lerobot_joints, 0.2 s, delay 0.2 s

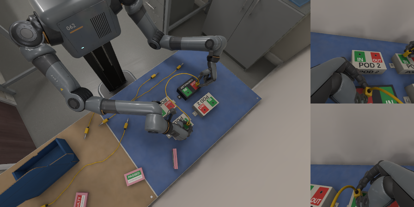R joints 53 12 -45 65 46 -45 67, 701 124 76, -10 72 -69, 99 -1 -16, 1, tips 15 34 122, 24 58 124, 6 45 63, -14 43 56. L joints 20 17 26 95 46 -99 24, 564 340 72, -14 -72 -68, -93 -15 35, 1, tips 12 -32 122, 24 -54 124, 6 -45 63, -14 -43 56. Torso joints 623. Base. Camera 714 -88 800, -27 20 -94, 61 80 -1
{"right_j1.pos": 52.8, "right_j2.pos": 11.6, "right_j3.pos": -45.3, "right_j4.pos": 64.6, "right_j5.pos": 45.8, "right_j6.pos": -44.7, "right_j7.pos": 67.2, "right_grip.pos": 1, "right_thumb_x.pos": 14.9, "right_thumb_y.pos": 33.8, "right_thumb_z.pos": 122.5, "right_index_x.pos": 24.5, "right_index_y.pos": 57.6, "right_index_z.pos": 124.1, "right_middle_x.pos": 5.6, "right_middle_y.pos": 45.1, "right_middle_z.pos": 63.1, "right_ring_x.pos": -13.6, "right_ring_y.pos": 43.3, "right_ring_z.pos": 56.2, "left_j1.pos": 19.6, "left_j2.pos": 17.0, "left_j3.pos": 25.7, "left_j4.pos": 95.0, "left_j5.pos": 46.0, "left_j6.pos": -98.8, "left_j7.pos": 24.1, "left_grip.pos": 1, "left_thumb_x.pos": 11.6, "left_thumb_y.pos": -32.0, "left_thumb_z.pos": 122.1, "left_index_x.pos": 24.1, "left_index_y.pos": -54.1, "left_index_z.pos": 123.9, "left_middle_x.pos": 5.6, "left_middle_y.pos": -44.9, "left_middle_z.pos": 62.8, "left_ring_x.pos": -13.5, "left_ring_y.pos": -42.6, "left_ring_z.pos": 56.2, "t1.pos": 623.2, "forward.pos": 0.0, "left.pos": 0.0, "turn_left.pos": 0.0}

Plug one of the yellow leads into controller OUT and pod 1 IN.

{"right_j1.pos": 51.0, "right_j2.pos": 11.0, "right_j3.pos": -46.2, "right_j4.pos": 63.4, "right_j5.pos": 44.8, "right_j6.pos": -42.7, "right_j7.pos": 66.5, "right_grip.pos": 0, "right_thumb_x.pos": 19.3, "right_thumb_y.pos": 57.1, "right_thumb_z.pos": 113.7, "right_index_x.pos": 22.5, "right_index_y.pos": 35.7, "right_index_z.pos": 113.2, "right_middle_x.pos": 5.6, "right_middle_y.pos": 45.1, "right_middle_z.pos": 63.0, "right_ring_x.pos": -13.5, "right_ring_y.pos": 43.4, "right_ring_z.pos": 56.3, "left_j1.pos": 18.4, "left_j2.pos": 16.4, "left_j3.pos": 25.3, "left_j4.pos": 94.1, "left_j5.pos": 45.7, "left_j6.pos": -97.6, "left_j7.pos": 23.0, "left_grip.pos": 0, "left_thumb_x.pos": 18.8, "left_thumb_y.pos": -55.9, "left_thumb_z.pos": 114.2, "left_index_x.pos": 22.2, "left_index_y.pos": -33.4, "left_index_z.pos": 113.3, "left_middle_x.pos": 5.6, "left_middle_y.pos": -44.9, "left_middle_z.pos": 62.8, "left_ring_x.pos": -13.4, "left_ring_y.pos": -42.6, "left_ring_z.pos": 56.1, "t1.pos": 622.0, "forward.pos": 0.0, "left.pos": 0.0, "turn_left.pos": 0.0}
